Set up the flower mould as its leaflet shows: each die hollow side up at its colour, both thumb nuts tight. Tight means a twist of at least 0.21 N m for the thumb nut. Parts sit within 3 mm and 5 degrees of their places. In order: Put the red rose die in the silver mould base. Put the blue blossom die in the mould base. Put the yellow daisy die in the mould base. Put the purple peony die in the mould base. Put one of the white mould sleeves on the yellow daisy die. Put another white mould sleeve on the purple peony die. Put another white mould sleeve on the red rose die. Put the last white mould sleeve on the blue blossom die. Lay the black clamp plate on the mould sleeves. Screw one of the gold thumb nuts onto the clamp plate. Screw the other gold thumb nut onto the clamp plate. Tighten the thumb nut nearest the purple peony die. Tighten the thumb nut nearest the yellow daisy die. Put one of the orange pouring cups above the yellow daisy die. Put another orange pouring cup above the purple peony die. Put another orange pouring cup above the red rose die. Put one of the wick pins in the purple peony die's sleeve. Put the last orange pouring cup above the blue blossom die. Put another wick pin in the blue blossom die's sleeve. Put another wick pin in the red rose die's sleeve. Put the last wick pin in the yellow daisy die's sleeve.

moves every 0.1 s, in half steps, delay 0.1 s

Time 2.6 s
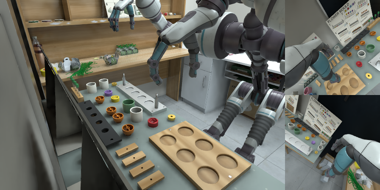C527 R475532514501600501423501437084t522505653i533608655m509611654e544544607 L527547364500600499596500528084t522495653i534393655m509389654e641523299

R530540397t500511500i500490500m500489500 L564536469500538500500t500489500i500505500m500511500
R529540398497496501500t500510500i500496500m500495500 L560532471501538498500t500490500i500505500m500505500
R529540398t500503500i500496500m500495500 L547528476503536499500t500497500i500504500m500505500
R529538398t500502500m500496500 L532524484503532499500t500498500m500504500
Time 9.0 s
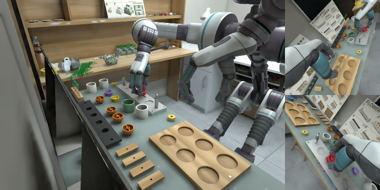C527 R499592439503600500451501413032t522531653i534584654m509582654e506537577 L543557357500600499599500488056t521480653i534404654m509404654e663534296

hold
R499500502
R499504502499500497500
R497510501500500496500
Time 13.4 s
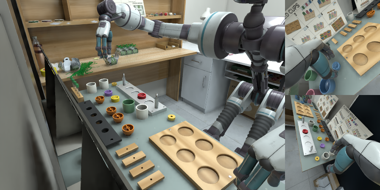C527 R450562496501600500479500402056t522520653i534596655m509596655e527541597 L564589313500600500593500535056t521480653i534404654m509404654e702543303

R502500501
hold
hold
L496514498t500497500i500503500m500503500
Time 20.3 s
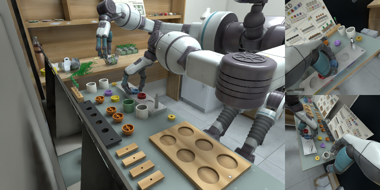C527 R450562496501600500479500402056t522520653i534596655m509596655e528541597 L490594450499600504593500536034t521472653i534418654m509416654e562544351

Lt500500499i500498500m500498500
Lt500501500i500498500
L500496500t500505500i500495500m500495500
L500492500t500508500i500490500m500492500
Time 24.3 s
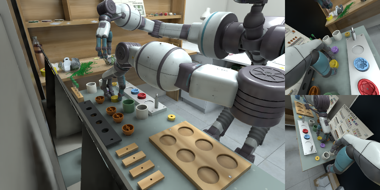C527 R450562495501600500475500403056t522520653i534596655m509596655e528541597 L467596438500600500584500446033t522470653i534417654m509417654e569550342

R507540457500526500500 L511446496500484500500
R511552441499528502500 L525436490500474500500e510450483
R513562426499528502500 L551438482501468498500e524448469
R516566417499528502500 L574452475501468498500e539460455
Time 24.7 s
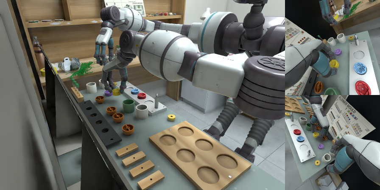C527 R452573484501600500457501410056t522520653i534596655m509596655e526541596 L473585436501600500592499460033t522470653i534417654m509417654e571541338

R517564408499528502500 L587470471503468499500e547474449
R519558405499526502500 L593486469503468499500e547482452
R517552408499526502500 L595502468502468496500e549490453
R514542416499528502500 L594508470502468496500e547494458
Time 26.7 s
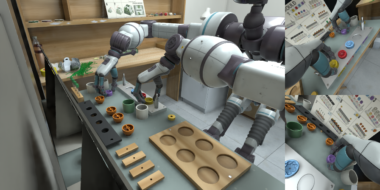C527 R456599455500600500429500429036t522530654i534586655m509586655e511539583 L507594425501600503599499512033t522470653i534417654m509417654e587544323

Rt499505500i500495500m500495500
Rt500502499i500499499m500499499
Rt501506498i499499499m500498498
Rt501509498i499497499m500497498
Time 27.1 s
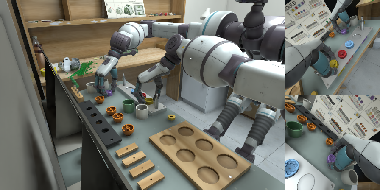C527 R456599455500600500429500429033t521531653i534584654m509584654e511539583 L507594425501600503599499512033t522470653i534417654m509417654e587543323

Rt501510498m500496499
hold
R500498500i499495499m500495499 Lt500493499i499503499m500503499
R500484500 L498500499t500498500i500501500m500501500
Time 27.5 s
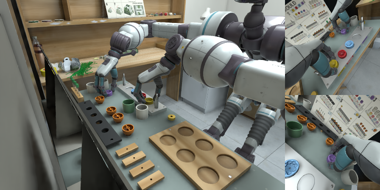C527 R456599455500600500429500429032t522532653i534584654m509584654e511539583 L507594425501600503599499512033t522470653i534417654m509417654e587543323

R504470502501498498500 L498498499t500501500i500499500m500499500
R521456508499494497500 L500498500
R544452514499492497500 Li500499500m500499500
R568464524499492497500 Lt500501500i500499500m500499500
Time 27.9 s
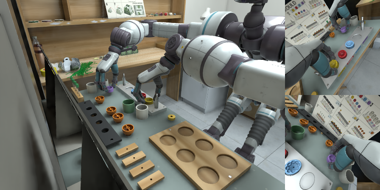C527 R460591456502600500432501427032t522532653i533584654m509584654e514538585 L507594425501600503599499512036t522472653i534416654m509416654e587543323

R584480529499490497500 L500498500t500503500i500497500m500497500
R587496531498490495500 L500492500t500507500i500492500m500491500
R579506529498490495500 L500482500t500509500i500489500m500488500
R559516521498492495500 L495466496500492500500t500511500i500488500m500488500
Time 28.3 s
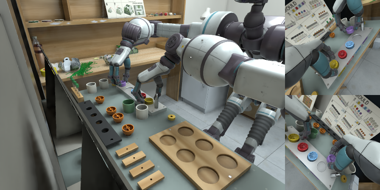C527 R478589462504600498437501423032t522532653i533584654m509584654e524541594 L507592425501600503599499512050t522478653i534408655m509408654e587542323

R538518514500492496500e524500518 L488454488500484500500i500491500m500491500e494486504
R517514506 L473454469497474501500t500504500e489464508
L459466451497468501500e489462510
L452476437496464498500e493468505
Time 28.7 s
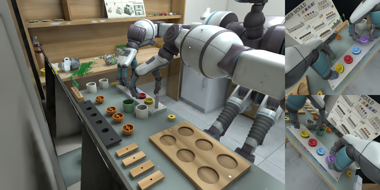C527 R483592464505600498439502421032t522532653i533584654m509584654e527542596 L502584419500600502596500529066t522486653i534400655m509399654e585537324

L457484433498464499500e500482500
L481492433496466500500
L504502440496466500500
L520510463496468500500
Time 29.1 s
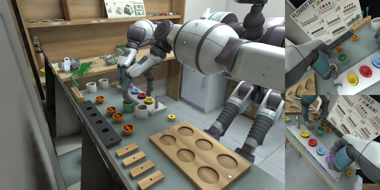C527 R483592464506600498439502421032t522532653i533584654m509584654e527542596 L497582405500600501586500552066t522486653i534399655m509399654e586534324

L524514487497472501500
L515512501497482501500
hold
L502502501
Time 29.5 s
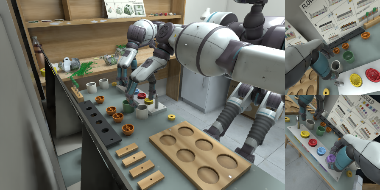C527 R483592464506600498439502421032t522532653i533584654m509584654e527542596 L500584404499600500577501563066t522486653i534399655m509399654e585535324

hold
hold
hold
R500506500 L496514498t500495500i499504500m500503500
R502510501497500501500 L495526496499502497500t500493500i499505500m500505500e500506500
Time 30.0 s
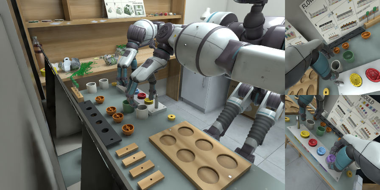C527 R483592464506600498439502421032t522532653i533584654m509584654e527542596 L500585403499600499578501563065t522485653i534400655m509399654e585536324

R500516500 L497536496i500505500e500510500
R500516500 L498532499t500496500i500505500m500505500
R500514500 L500526500t500497500i500505500m500505500
R500510500 L500518500t500497500i500505500m500505500
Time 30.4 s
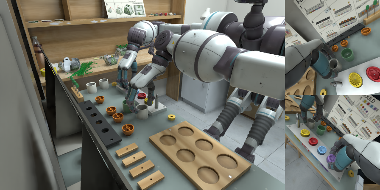C527 R483595464505600497439501421032t522532653i533584654m509584654e527542597 L500591403501600499578500562051t522478653i534407655m509406654e585538324

R500506500 Lt500497500i500505500m500505500
Lt500496500i500505500m500505500
Li500505500m500505500
Lt500501500i500499500m500505500
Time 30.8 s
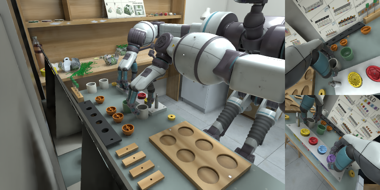C527 R483596464505600497439501421032t521532653i533583654m509584654e528542597 L500592403501600499578500562044t522476653i534412655m509412655e585539324

Lt500498500i500501500m500501500
Lt500493499i500503499m500501499
Lt500488498i499505499m499502499
hold
Rt501506499i500497500m500497499 L500498500t501490499i499506499m500505499
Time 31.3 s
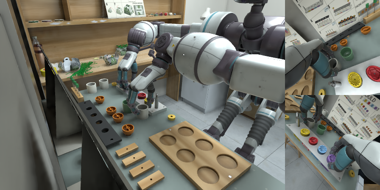C527 R483596464505600497439501421032t521532653i533583654m509584654e528542597 L500592403501600499578500562042t521475653i534412655m509412654e585539324

R500500500t500502500i500499500m500499500 L500486500
Rt500499500i500501500m500501500 L499472502
L504454511500504500500
R500500500t500499500i500501500m500501500 L508444524500506500500e491466509
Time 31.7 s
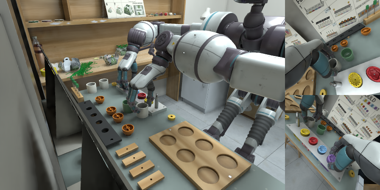C527 R483596464505600497439501421034t521530653i534584655m509585655e528542597 L500589403501600499578500562042t521475653i533413655m509413654e585537324

Ri500501500m500501500 L517448548500506500500e480464519
R502498501t500497500i500503500m500503500 L522466570500506500500e467470531
R500490500t500494500i500507500m500508500 L524484580500508500500e467452535
R499478502500498500500t500491500i500510500m500510500 L523498573500508500500e469452536
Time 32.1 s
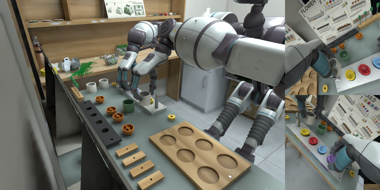C527 R483595464505600497439501421039t521528653i534587655m509587655e528542597 L504580414500600499581500558042t521475653i533413655m509413654e580529330

R499458506502490501500t500489500i500511500m500511500e505494503 L519508553501506498500e476474526
R498446517501480503500t500491500i500509500m500509500 L514518536501506498500
R479446539501472503500m500505500 L506510516
R458460560501468503500i500503500
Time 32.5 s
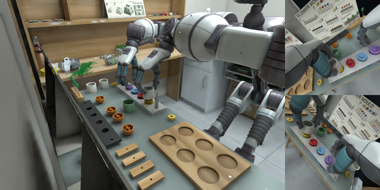C527 R482587466504600498447501415063t521517653i534599655m509600655e530542598 L507582424500600499584500554042t521475653i533413655m509413654e576526334

R434476559500466500500 L499500502
R417490549500464500500
R404498529502464501500
R401504517501466503500
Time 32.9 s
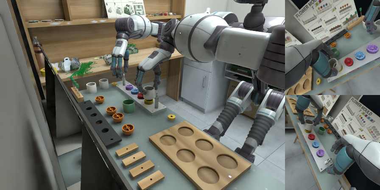C527 R468582478503600499470500405065t521515653i534601655m509601655e529542598 L507582425500600499584500554042t521475653i533413655m509413654e576526334

R408508507501466503500
R418510500501466503500
R437516497503468504500
R458518495502472505500
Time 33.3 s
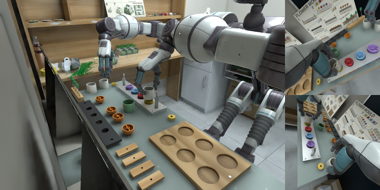C527 R450584479502600499494499400065t521515653i534601655m509601655e518539589 L507582425500600499584500554042t521475653i533413655m509413654e576526334

R481514498501484503500 Lt502490498
hold
hold
R500498500
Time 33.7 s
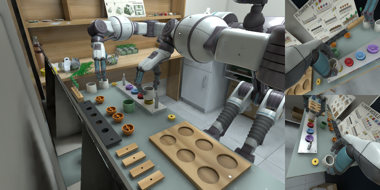C527 R446586479501600500504500400066t521515653i534601655m509601655e515539587 L507582425500600499584500554042t522475653i534413655m509413654e576526334

hold
hold
R499514497500498500500t500504500i500497500m500496500 L501504498
R499526493t500506500i500495500m500495500 L501508498
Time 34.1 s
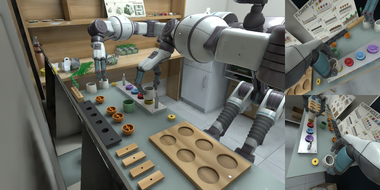C527 R446586479501600500504500400065t521515653i534601655m509601655e515539587 L507582425500600499584500554042t522475653i534413655m509413654e576526334

R499534493i500495500m500495500 L500514500
R497532496t500504500i500495500m500495500 L500516500
R500526500t500504500i500495500m500494500 L500518500
R500518500i500495500m500495500 L500518500
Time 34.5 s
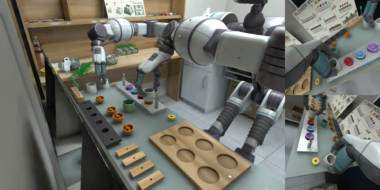C527 R446593478501600500505500400053t521521653i534595655m509594655e515539586 L507585424500600499584500554042t522475653i534413655m509413654e576529334

Rt500504500i500495500m500494500 L500518500
Rt500504500i500495500m500494500 L500516500
Rt500504500i500495500m500494500 L500512500
Rt500501500i500499500m500499500
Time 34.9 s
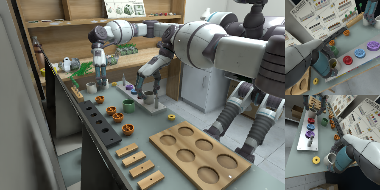C527 R446594478501600500505500400043t521524653i534589655m509587655e515539586 L507588424500600499584500554042t522475653i534413655m509413654e576531334

Rt501505499i500499500m500499499 L500502500
Rt501509498i500498499m500497498
Rt501510498i499496499m500496498
hold
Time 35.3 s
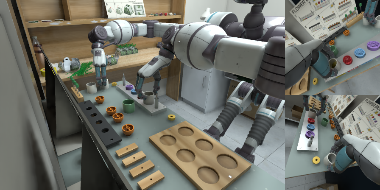C527 R446594478501600500505500400042t522526653i534589655m509587654e515539586 L507588425500600499584500554042t522475653i533413655m509413654e576531334

R500498500t500509499i499494499m500494499 Lt501493499i500504499m500503499
R500484500500504500500 L500500500t500498500i500501500m500501500
R501466498500508500500 Lt500501500i500499500m500499500
R502444492500514500500
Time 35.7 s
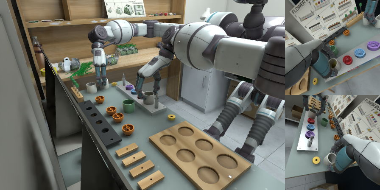C527 R446592478501600500503500400041t521525653i533588655m509586655e515539587 L507588424500600499584500554043t522476653i534412655m509413654e576531334

R504428482500522500500 L500500500i500499500m500499500
R521426461500526500500 Lt500501500i500499500m500499500
R542438445500528500500 L500498500t500503500i500497500m500497500
R569462444498528499500 L499490497t500507500i500492500m500491500
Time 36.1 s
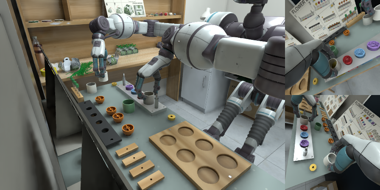C527 R448579472501600500488500401041t521525653i533588655m509586655e515538586 L507588425500600499584500554046t521477653i534411655m509411655e575531334

R587484457498526499500 L494478490t500509500i500489500m500489500e506480496
R601502475498526499500 L481470471500502500500m500491500
R602510487498526499500 L465470452500506500500t500502500
R596522495498528499500e541510535 L452476433500508500500e522500482
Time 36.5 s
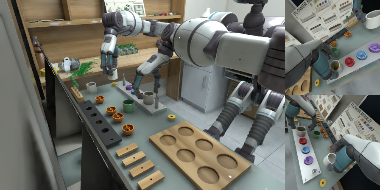C527 R467576464501600500468500405041t521525653i533588655m509586655e520540591 L504584421501600499585500553066t521486653i534400655m509400655e579528331

R580530500499526497500 L445482420499508502500i500499500e540494464
R560540504499526497500 L443486415501508503500e541494464
R537536502498522499500 L445486416502508501500e537498469
R513522502498512499500 L449488416502508501500e538508467
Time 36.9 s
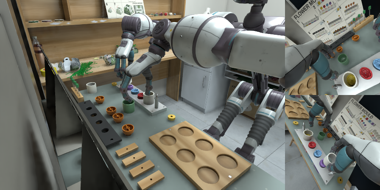C527 R481582464501600499452499413041t521525653i533588655m509586655e527541596 L493580405501600499588500548066t521485653i534399655m509399655e586527324

R504510502499504497500 L455494410501508503500e540506468
L461498406501508503500
L468498405499508502500
L478498403499508502500
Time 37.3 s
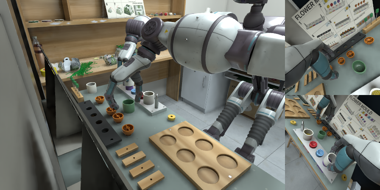C527 R482584464502600498448499414041t521525653i533588655m509586655e527541597 L484579387501600500590499543066t521485653i534399655m509399655e594529318

L487500403501508503500e552508465
L502502403501508503500
L511504408500508500500
R501500498 L485510420500506500500
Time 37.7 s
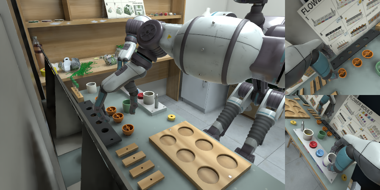C527 R482584464502600498449499414041t521525653i533588655m509586655e527541597 L482579367500600500593500537066t521485653i534399655m509399655e605531311

L445516434e488510506
L421520447
L420520455
L436516463
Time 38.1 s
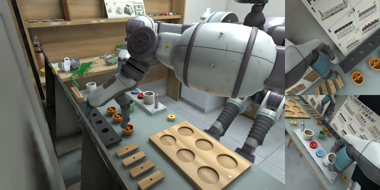C527 R482584464502600498448500414041t521525653i533588655m509586655e527541596 L471582353501600500593499535066t521485653i534399655m509399655e600534314

L454510471
L475504483
hold
hold
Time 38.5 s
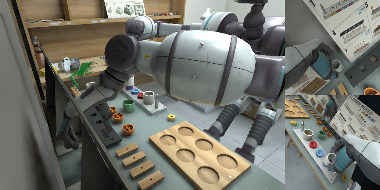C527 R482584464502600498449500414041t521525653i533588655m509586655e527541596 L463584348501600500593499536066t521485653i534399655m509399655e596535316

hold
R498504499502500501500 L497512501t500498500i500502500m500502500e500500500
R496508498504500502500 L495526502t500495500i500505500m500505500e500506500
R498514499504500502500 L496534500t500495500m500505500e497514501
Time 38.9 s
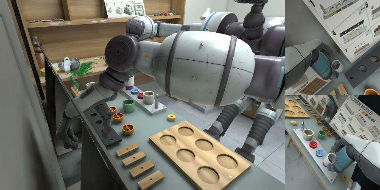C527 R482584464502600499449500414041t521525653i533588655m509586655e526541596 L463585348500600500593500536064t521484653i534400655m509400655e596536316

R498514499 L498534499t500495500i500505500m500505500e500516500
R500516500 L500526500t500496500i500505500m500505500
R500516500 L499518502t500496500i500505500m500505500
R500518500 Lt500497500i500505500m500505500
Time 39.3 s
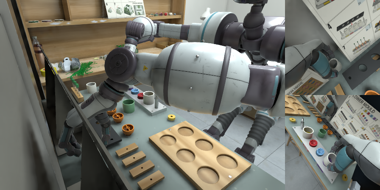C527 R482588464502600500449501414041t521525653i533588655m509586655e526541596 L462591348500600500593500536051t521478653i534407655m509407655e595539317

R500518500 L500502500t500496500i500505500m500505500
Lt500496500i500505500m500505500
Lt500501500i500505500m500502500
Lt500499500i500501500
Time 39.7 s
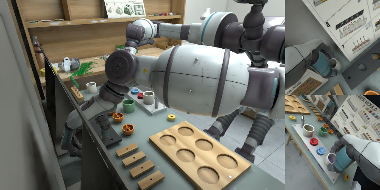C527 R482590464501600500449501414041t521525653i533588654m509586655e526541596 L462592348500600500593500536044t522476653i534412655m509412655e595539316

Lt500494499i500501499m500502499
Lt501490498i499502499m500504498
Lt501489498i499504499
Rt501508499i500497500m499497499 L500498500m500505499
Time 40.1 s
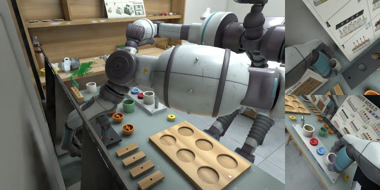C527 R482590464501600500449501414041t521525653i533588654m509586655e526541596 L462592348500600500593500536042t522475653i534412654m509412654e595539316

Rt500503500i500499500m500499500 L500484500t500491499i500505499
R499500502t500499500i500501500m500501500 L502466501
L515448510
R500500500t500499500i500501500m500501500 L533440520e521466488
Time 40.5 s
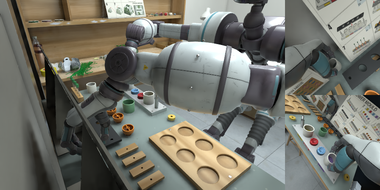C527 R482590464501600500449501414044t521524653i534589655m509587655e527541596 L463587348500600500593500536042t522475653i534413654m509412655e596536316

Rt500499500i500501500m500501500 L554450535e534468481
R500498500t500497500i500503500m500503500 L570468544e543476476
R500490500t500494500i500506500m500508500 L578482551e545486475
R498478499t500492500i500509500m500511500 L576478550e538482481
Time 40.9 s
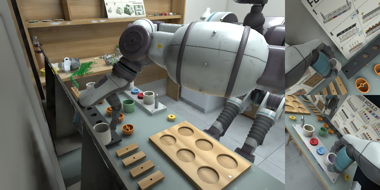C527 R482590464502600500449501414048t521522653i534591655m509590655e527541596 L475579356499600500593501536042t522475653i534413654m509412655e604531312

R491460496500504500500t500493500i500509500m500510500 L564466555e526478488
R478446494500506500500t501497500 L547454565e504474500
R448450488500508500500 L529460578e483472512
R419464483500510500500 L518474588e468476520
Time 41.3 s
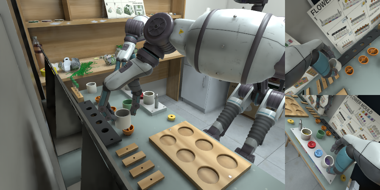C527 R479581463501600500446500416066t521515653i534601655m509601655e523540593 L487571368499600500593501536042t522475653i534413654m509412655e606526311

R402476482502512501500 L513486593e461476526
R398486487502512501500 L514492595
R397492493499510502500 L515488594
R396496499499510502500 L517490595
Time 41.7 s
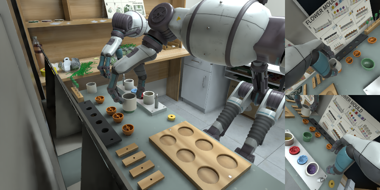C527 R459577460502600500440502420066t522515653i534601655m509601655e514537585 L490568387500600500593500536042t522475653i534413654m509412655e597523317

R397502506501510503500 L514490595e454478536
R401510512501512503500 L516492596
R417524525501512503500 L517492595
R441536530499510502500 L516490596
